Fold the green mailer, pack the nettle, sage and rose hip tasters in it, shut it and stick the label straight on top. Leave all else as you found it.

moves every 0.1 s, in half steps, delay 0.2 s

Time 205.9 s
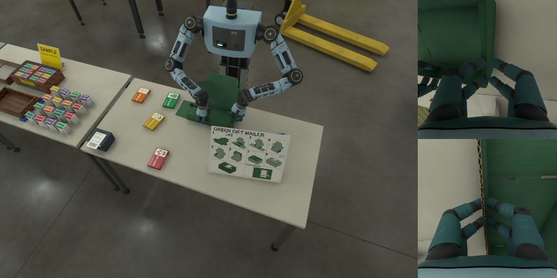C556 R478837515500600499539500592000t519492627i519504626m481505626r481493627e433775576 L528825508477597510590525464008t518514630i519489630m481490629r481511629e611767532

Lt500504502i500492503m500492503r500507503
Lt500506503
hold
hold
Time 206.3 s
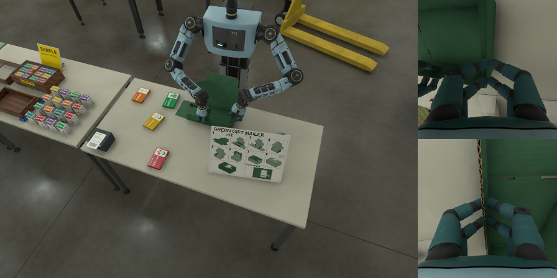C556 R478837515500600499539500592000t519492627i519504626m481505626r481493627e433775576 L528825508477597510590525464002t518511629i519493629m481492629r481509629e611766531

L502500499
hold
hold
L500500500
hold
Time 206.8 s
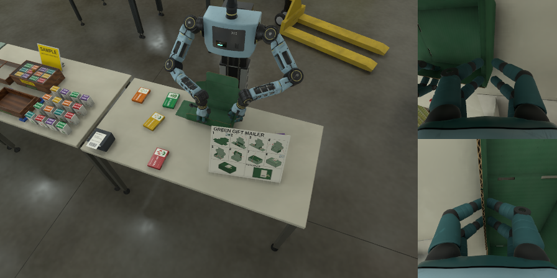C556 R478837515500600499539500592000t519492627i519504626m481505626r481493627e433775576 L528825508477597510590525464012t518514631i519486631m481486631r481514631e611766531

hold
L501502502501498502500
L502506503
L502508503
L501510502
L501512502
L501514502
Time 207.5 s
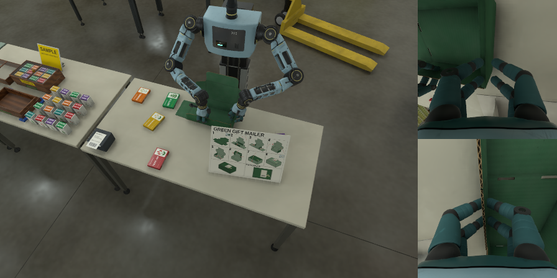C556 R478837515500600499539500592000t519492627i519504626m481505626r481493627e433775576 L528825508476597510590526465012t518514631i519486631m481486631r481514631e612766532

L500518500
L500520500
L503522500
L503524500
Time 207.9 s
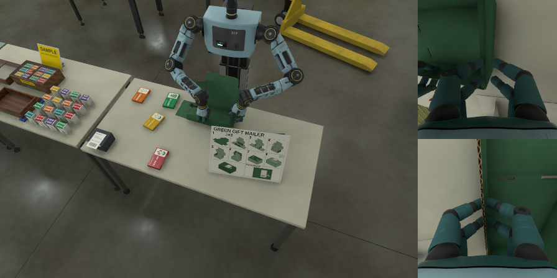C556 R478837515500600499539500592000t519491627i519504626m481505626r481493627e433775576 L528826508475596510590527464012t518514631i519486631m481486631r481514631e612766532

Li500500501m500500501
hold
hold
Li500501501
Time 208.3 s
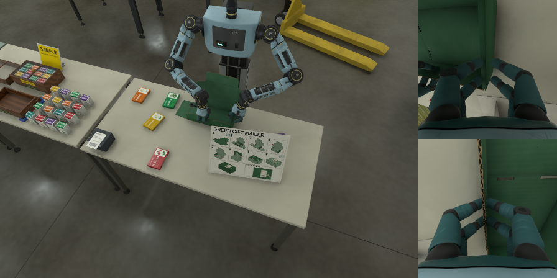C556 R478837515500600499539501592000t518492627i519504626m481505626r481493627e433775576 L528827508475596510589527464013t518514631i519485630m481485630r481514631e611767532

Li500501502m500501502
R501518502503500500500 L502502499499506496500i500500502m500500502
L496470498496516495500
L486454495494534495500t500502500i500498501m500498501r500502500
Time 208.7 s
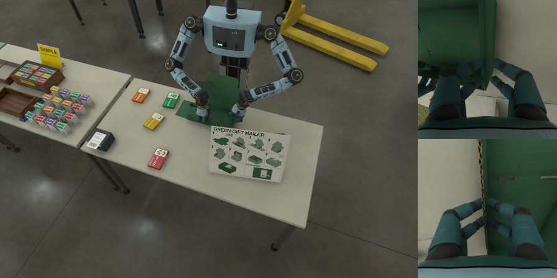C556 R478837515500600499539501592000t518492627i519504626m481505626r481493627e433775576 L528827508475596510589527464013t518514631i519485630m481485630r481514631e611767532

L473454491489556496500
L466472491488572494500t500503500i500497499m500497499r500504500
L463488491487580493500r500503500
L463496491487582493500t500503500i500497499m500497499r500503500
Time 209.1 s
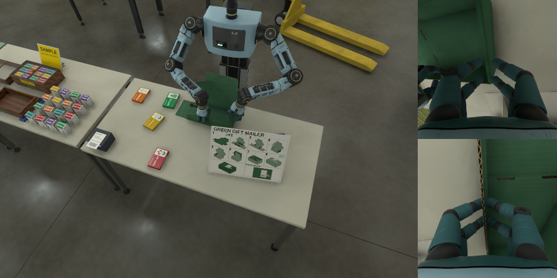C556 R478837515500600500540500592000t519492627i519504626m481505626r481493627e433775576 L526821507479597511582524448016t518516631i519484632m481484632r481515631e609765529

L463498491485582494500r500502500
L463500491485582494500t500503500i500497500m500497500r500503500
L463500491485582494500
L464500490485582494500t500503500i500497500m500497500r500503500
